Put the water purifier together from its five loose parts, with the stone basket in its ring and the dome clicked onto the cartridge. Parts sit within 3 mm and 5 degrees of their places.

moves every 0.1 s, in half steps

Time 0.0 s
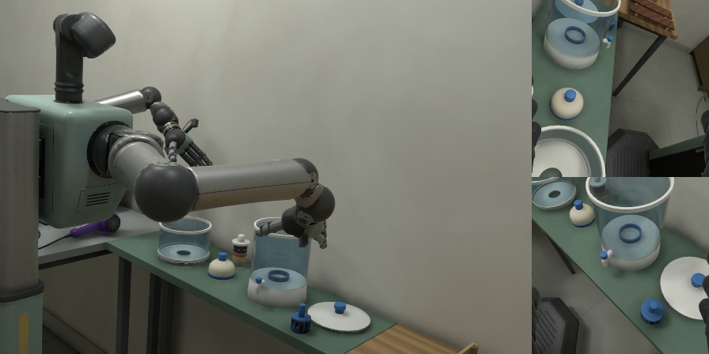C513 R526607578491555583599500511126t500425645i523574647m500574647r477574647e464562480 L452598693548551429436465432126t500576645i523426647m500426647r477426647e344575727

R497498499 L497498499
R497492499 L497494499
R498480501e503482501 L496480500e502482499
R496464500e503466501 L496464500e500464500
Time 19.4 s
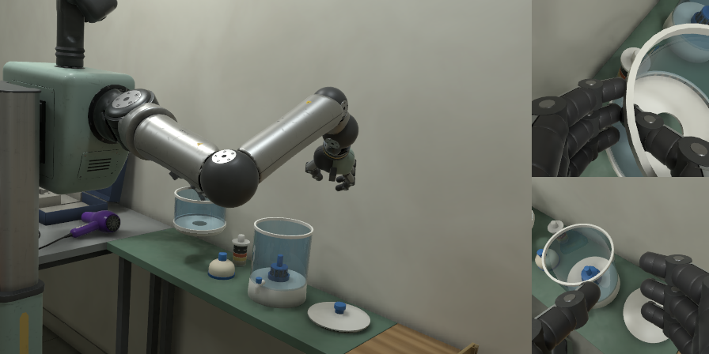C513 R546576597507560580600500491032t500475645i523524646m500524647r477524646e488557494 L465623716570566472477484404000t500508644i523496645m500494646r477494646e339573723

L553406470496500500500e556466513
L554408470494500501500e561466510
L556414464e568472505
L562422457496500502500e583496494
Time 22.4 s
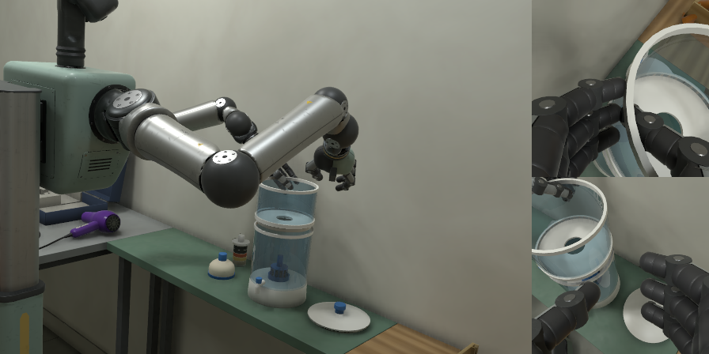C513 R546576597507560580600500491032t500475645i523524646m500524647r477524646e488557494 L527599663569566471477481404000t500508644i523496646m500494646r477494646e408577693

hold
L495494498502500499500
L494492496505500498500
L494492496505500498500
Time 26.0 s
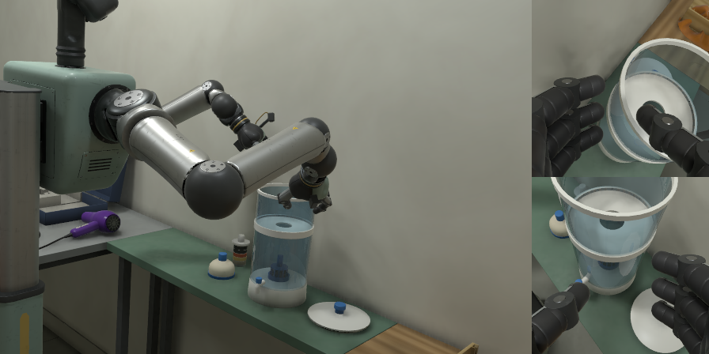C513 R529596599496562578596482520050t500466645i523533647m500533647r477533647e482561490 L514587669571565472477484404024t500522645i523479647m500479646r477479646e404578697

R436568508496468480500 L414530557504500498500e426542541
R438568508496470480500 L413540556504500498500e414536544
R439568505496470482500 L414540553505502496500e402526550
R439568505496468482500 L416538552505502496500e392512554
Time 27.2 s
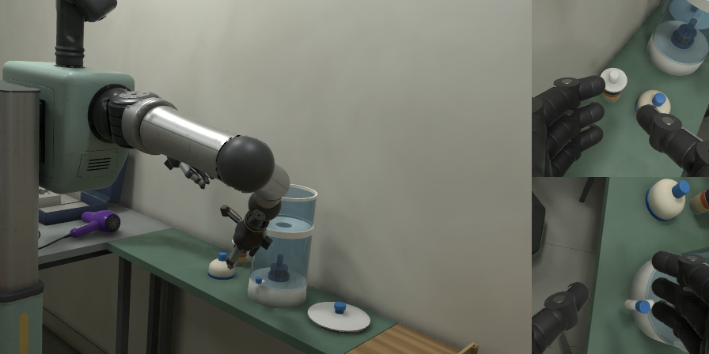C513 R493636611478577559545454576050t500466645i523533647m500533647r477533647e495551499 L460613706575562478476494403024t500522645i523479647m500479646r477479646e339593713

R462536547491472480500 L415540555505500496500
R466530552490472478500 L417538554505500498500
R467528554490472478500e566494602 L420536551504500498500
R472524556490474478500e559498610 L432530543503500497500
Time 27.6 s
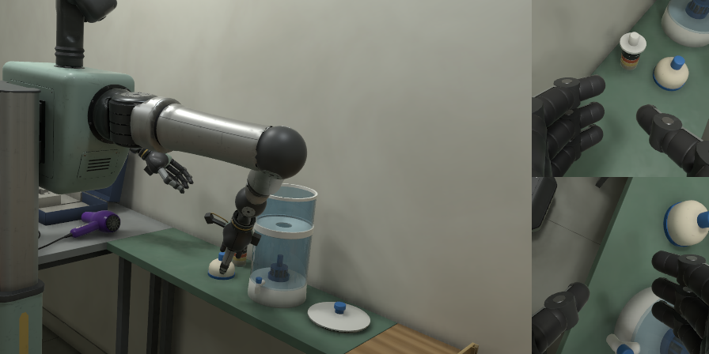C513 R487644622479585549521455587050t500466645i523533647m500533647r477533647e510549519 L442621718577561480476498403024t500522645i523479647m500479646r477479646e320592709

R474520561490474476500e557496619 L444524536503500497500
R479514566490474476500e546492635 L454520529
R482512569488474477500e537494639 L462518523502500499500
R486508572488476477500e525490642 L480508513
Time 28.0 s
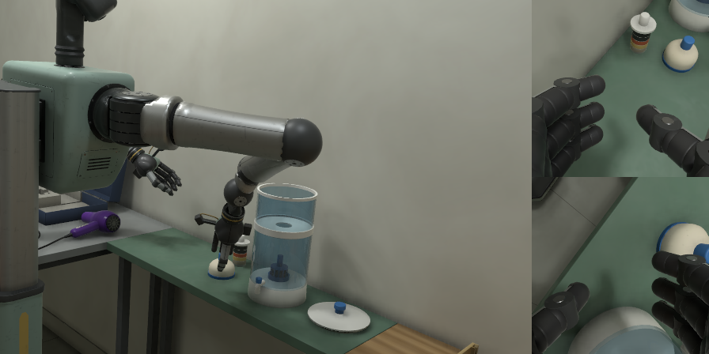C513 R483648637486592537496462592050t500466645i523533647m500533647r477533647e521547546 L433626724578560481476500403024t500522645i523479647m500479646r477479646e310588707

R486506574487476475500
R488500577487476475500
R491500578487476475500 L498500496
R493498579487476475500
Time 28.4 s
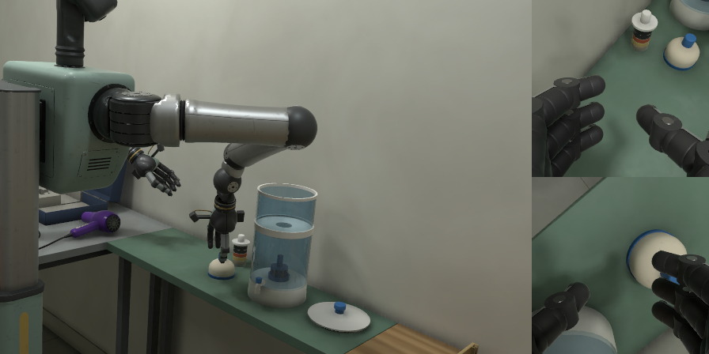C513 R481649654497596526472474593050t500466645i523533647m500533647r477533647e521544578 L433626724578560481476500403024t500522645i523479647m500479646r477479646e310588706

R493496579488476477500e461482635
R492496571489478479500e455480618
R493498560490482482500
R495498544492488486500
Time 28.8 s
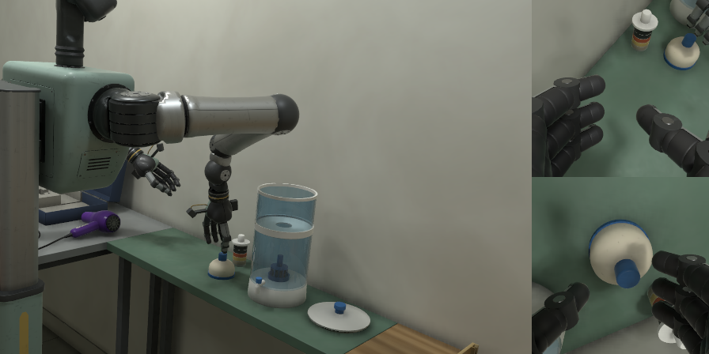C513 R480649669508598518455487589050t500466645i523533647m500533647r477533647e512541602 L433626724578560481476500403024t500522645i523479647m500479646r477479646e310588706

R499498527496492491500
R499498512
R500498500
hold
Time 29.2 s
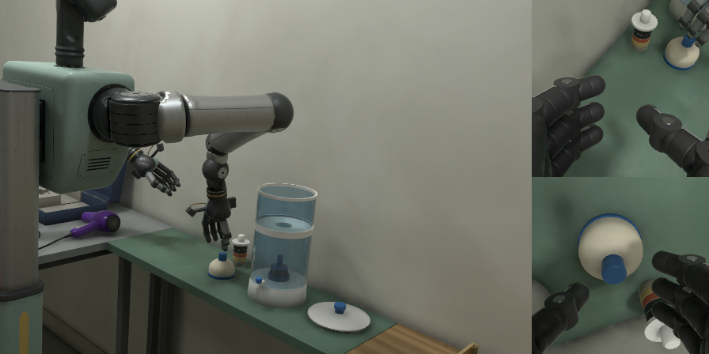C513 R480649671510598517453490588050t500466645i523533647m500533647r477533647e509540608 L433626724578560481476500403024t500522645i523479647m500479646r477479646e310588706

hold
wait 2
R501500497 L502498495
R503500497 L504498494
hold
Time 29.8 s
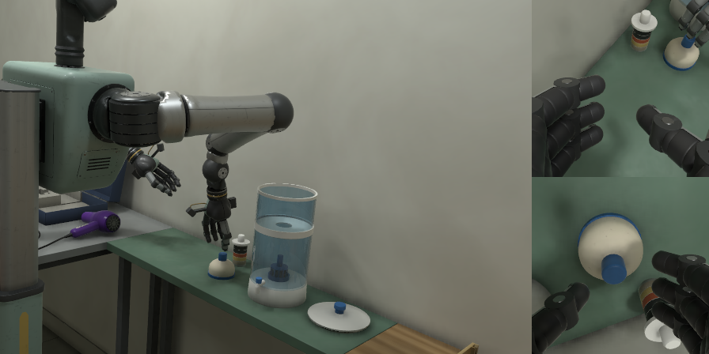C513 R480649671510598517453490588050t500466645i523533647m500533647r477533647e509540608 L433626724578560481476500403024t500522645i523479647m500479646r477479646e310588706

hold
hold
R505514496499500498500t500504500i500497500m500496500r500497500
R509530496t500507500i500493500m500493500r500493500
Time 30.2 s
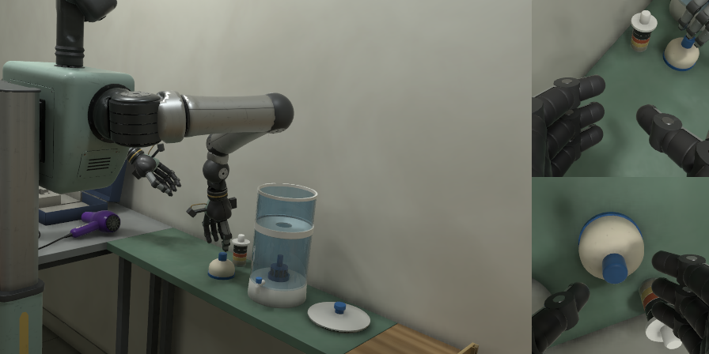C513 R481650671511598517453490588049t500466645i523533647m500532647r477533647e509541608 L433626724578560481476500403024t500522645i523479647m500479646r477479646e310588706

R510538498t500510500i500490500m500490500r500490500
R511536500t500511500i500489500m500489500r500489500
R508530499t500512500i500489500m500488500r500489500
R504520498t500512500i500489500m500488500r500489500
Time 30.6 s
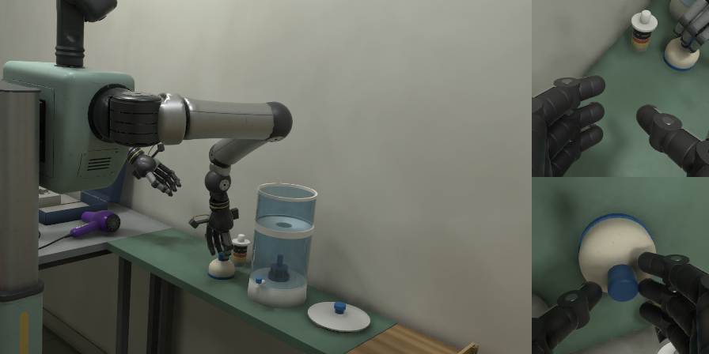C513 R483658672511598517453490588026t500478645i523521647m500521647r477521647e508546609 L434626724578560481476500403024t500522645i523479647m500479646r477479646e310588706

R501510497t500506500i500495500m500499499r500495500
Rt500500499i500495500r500495500
Rt500506497i500499499m500492497r500499499 L501500497
Rt500511496i500496498m500488497r500497498
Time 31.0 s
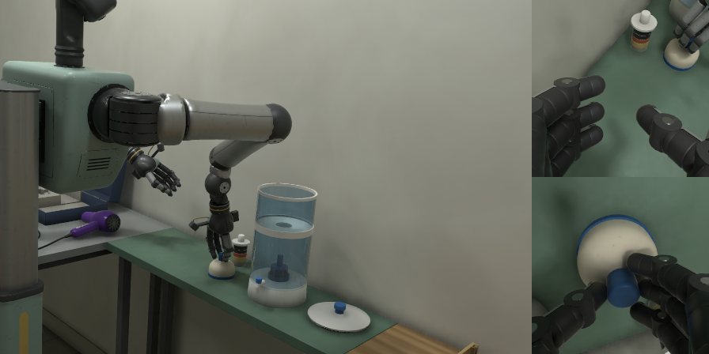C513 R483659671511598517453490588022t500482645i523514647m500521647r477514647e508547609 L434626724578560481476500403024t500522645i523479647m500479646r477479646e310588706

Rt500515495i500495498m500486497r500495498
Rt500514495
hold
Rt500512495
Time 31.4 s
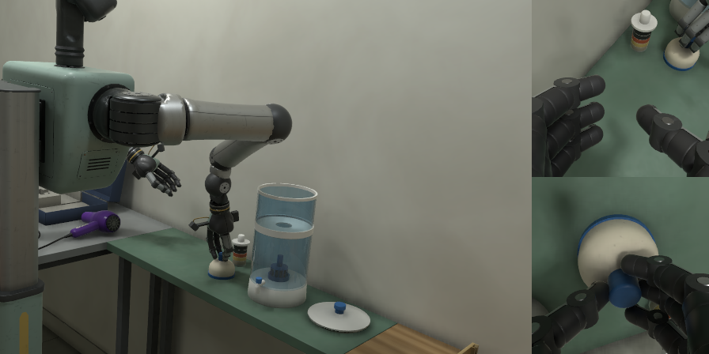C513 R483659671511598517453490588020t500484645i523509645m500521648r477509645e508547609 L434626724578560481476500403024t500522645i523479647m500479646r477479646e310589706

R500492500 L499498498
R499482498t500512495m500484495
R501466497e500474500
R501452497
